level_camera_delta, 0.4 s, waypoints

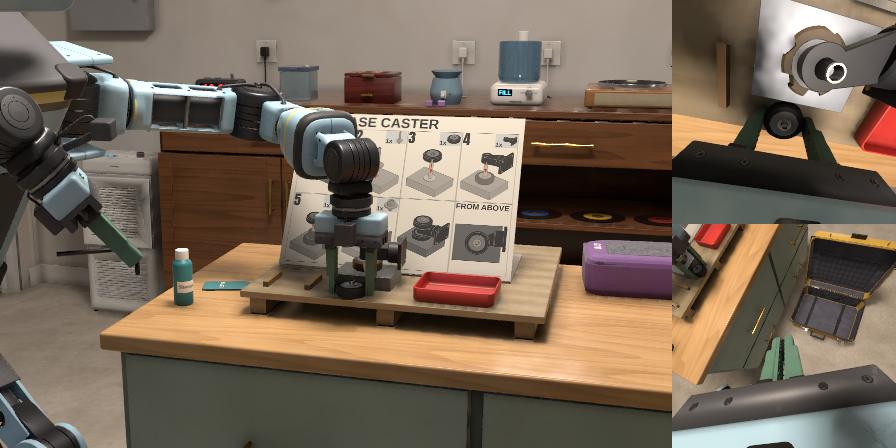R -250 282 1065, 61 77 18, 28 0 -96, 4. L 23 437 1439, 0 100 -1, 95 0 -30, 51. Base. Camera 1154, 0 23 97, 100 1 0

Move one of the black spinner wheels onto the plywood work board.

R500500500500500500496 L500499501500500500512 B500500500
